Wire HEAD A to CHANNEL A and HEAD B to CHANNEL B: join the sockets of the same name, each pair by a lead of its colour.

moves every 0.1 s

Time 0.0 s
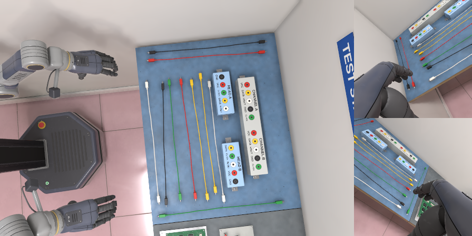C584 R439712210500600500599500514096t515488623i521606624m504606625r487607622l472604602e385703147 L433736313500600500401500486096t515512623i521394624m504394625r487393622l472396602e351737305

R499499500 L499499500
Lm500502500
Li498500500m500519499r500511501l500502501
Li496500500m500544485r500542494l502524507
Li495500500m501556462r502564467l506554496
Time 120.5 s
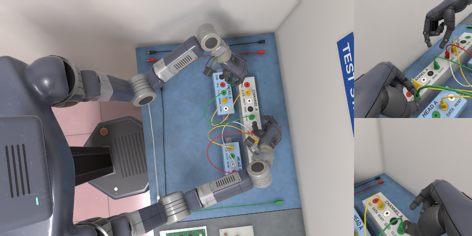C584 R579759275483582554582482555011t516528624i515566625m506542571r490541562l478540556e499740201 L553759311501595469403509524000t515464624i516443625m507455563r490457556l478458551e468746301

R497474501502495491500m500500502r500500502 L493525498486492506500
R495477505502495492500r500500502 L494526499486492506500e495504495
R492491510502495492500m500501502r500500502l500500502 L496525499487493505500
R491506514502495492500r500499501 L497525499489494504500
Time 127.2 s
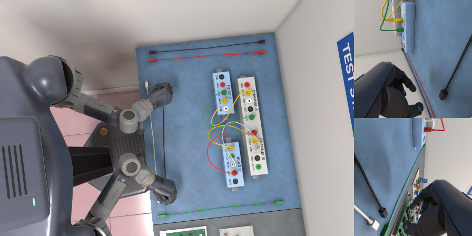C584 R491782199505559420600499506012t515528624i515566625m507543574r490540566l478540559e420755173 L486781313498560580400500497012t515472625i515434625m507456574r490460566l479461559e389754300

R499512499 L499511499507500500500
hold
L499500500
R499499500500500500500
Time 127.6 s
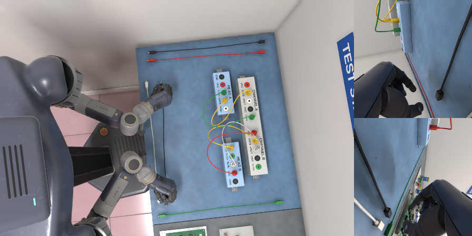C584 R491783199504558418600500504012t515528624i515566625m507543574r490540566l478540559e421756174 L486783313498557582400500497012t515472625i515434625m507456574r490460566l479461559e390754300

hold
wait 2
R500501500 L500500500
hold
L500500501
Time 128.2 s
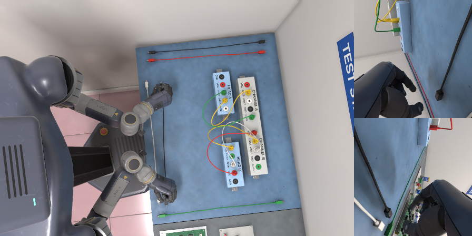C584 R491784199504557418600500504012t515528624i515566625m507543574r490540566l478540559e422756174 L486783313498557582400500497012t515472625i515434625m507456574r490460566l479461559e390754300

hold
hold
hold
R499509500 L496510497
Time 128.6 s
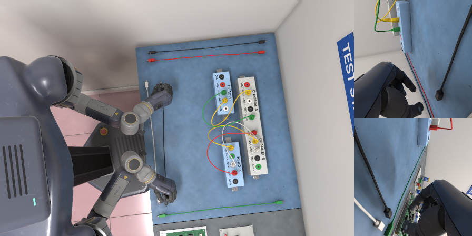C584 R491784199504557418600500504012t515528624i515566625m507543574r490540566l478540559e422756174 L486784313498557582400500497012t515472625i515434625m507456574r490460566l479461559e390754300

R498518500 L493519495
R498521500 L494521496500499500500
R499520500500499500500 L497519498
R500515500 L499515499
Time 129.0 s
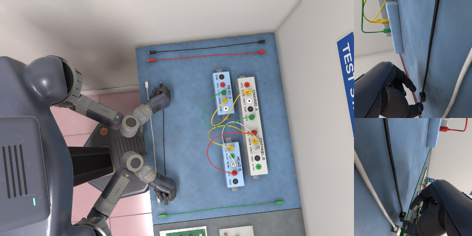C584 R491793199504557418600500505012t515528624i515566625m507543574r490540566l478540559e421756174 L484793311497557582400500496012t515472625i515434625m507456574r490460566l479461559e389754301

R499510500 L499510499
R499505500 L499505500
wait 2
Rt501499501
Rt501502501i500496500 Lt500495500i500503501
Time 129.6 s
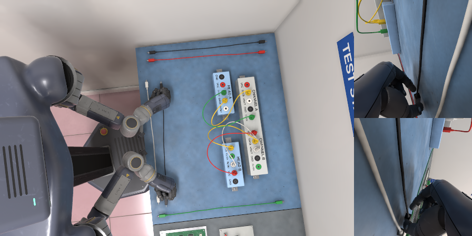C584 R491795200504557418600500505011t515529624i515566625m507543574r490540566l478540559e421756174 L484795311497557582400500496012t515472625i515434625m507456574r490460566l479461559e389754301

Rt500504500i500495500 Lt500494500
Rt500505500i500495500 Li501505500
Rt500505500i501494500 Lt500495500i501507500
Rt500504500i500495500 Lt500495500i501507500
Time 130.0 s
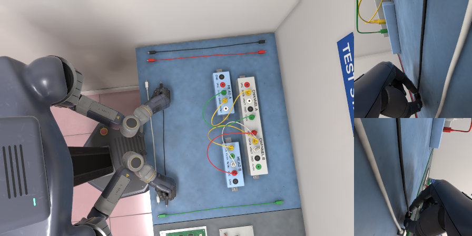C584 R491795200504557418600500505004t515533624i516561626m506543574r490540566l478540559e421756174 L484795311497557582400500496004t515466625i516439626m506456574r490460566l479461559e389754301

Rt500505500i501494500 Lt500495500i501506500
Rt500502499i500498499 Lt500498499i500504499
Rt501506498i501494498m500500499r500500499l501500499 Lt500494497i501507497m500500499r500500499l500500499
Rt501510496i502490496m500500497r500500497l501500497 Lt501490496i502511496m500500497r500500497l500500497
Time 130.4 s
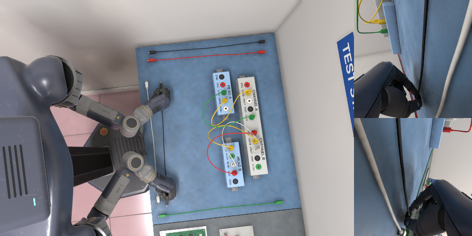C584 R491795200504557418600500505001t515534624i516558626m506543574r490540566l478540559e421756174 L484795311497557582400500496001t515465625i516442626m506456574r490460566l479461559e389754301

R500501500t501512496i502488496 L500501500t501487496i502512496
Rm500500497r500500497 Lm500500497r500500497
R499501500m500500497r500500497l500500498 L499501499t502488496m500500497r500500497l501499498
Rm500500497l501500498 Lm500500497l501499498
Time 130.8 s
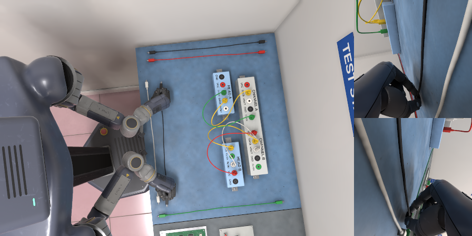C584 R491795200504557418600500505000t515536624i516558625m507544570r490540562l479540556e421756174 L484795311497557582400500496000t514464624i516443626m506456570r490460562l479461556e389754301

Rm500500497r500500497l501501498 Lt502490497i501509497m500500497r500500497l501499498
Rm500500497r500500497l500501498 Lt501494498m500500497r500500497l500500498
Lt501492498m500500497l500500498
Rt502511497m500500497r500501497l500500498 L500501501t501491498i502510497m500500497r500499498l500499498
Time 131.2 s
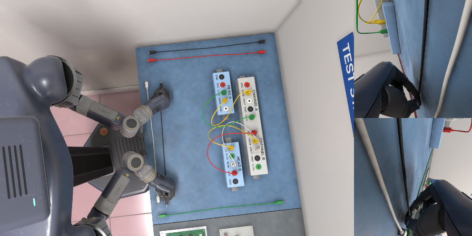C584 R491795200504557418600500505000t515536624i516558625m507544567r491540559l479541554e421756174 L484795311497557582400500496000t515463624i516444625m507456566r490460559l479460554e389754301

Lt501494499i501507498m500500499
Rm500500497l500501498 Lt501493498r500498500l500499500
Lt502492498i501506498m500500501l500500501
Rm500501498r499501499 Li501508497
Lt502490497i502509497m500500499r499499499l501500500
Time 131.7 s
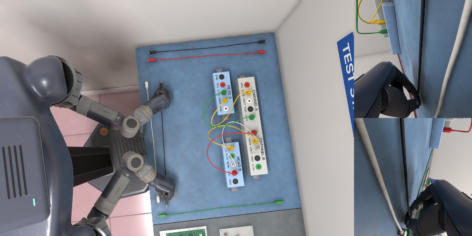C584 R491795200504557418600500505000t515536624i516558625m507544563r490541556l478542551e421756174 L484795311497558582400500496000t514462624i516446625m507456566r490458559l478459553e389754301

Lt502489496i502510496l500500499
L500500500m500500498r500500498
Lt502491497i501507497m499500500r500500499
Rr500501499 L499500501t501500499i499499499m500500502r500501503l500500502
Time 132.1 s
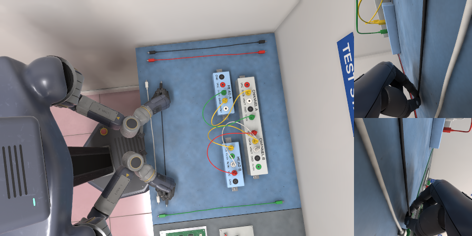C584 R491795200504557418600500505001t515536624i516558625m507545563r490542556l478542551e421756174 L484795311497557582400500496000t514462624i517446625m506456564r490458557l478459552e389754301

Lt501508500i498490500m500501508r500501507l501502505
L500499501t500510501i498488501m500501505r500501505l500501504
L500497501t500511501i498488501m500500503
L500496500t500506501i499494501m500500502r500500502l500500502
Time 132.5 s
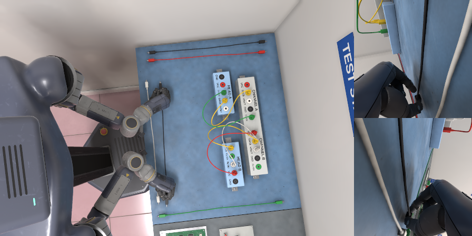C584 R491795200504557418600500505001t515536624i516558625m507545563r490542556l478542551e421756174 L484795311497557582400500496012t515472625i515434625m506456570r490459563l478460557e389754301

L500490500t500502500i500498500
L500483499i500501500m500500502r500500502
L499479499m500500502r500500502l501500501
L499478500m500500502l501500501
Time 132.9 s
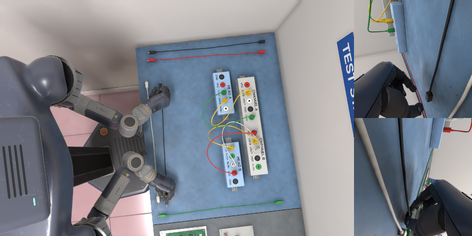C584 R491795200504557418600500505001t515536624i516558625m507545563r490542556l478542551e421756174 L484787311497558582400500496013t515473625i515434625m507457573r490459565l479461559e388753301

L500484500
hold
hold
L500501500
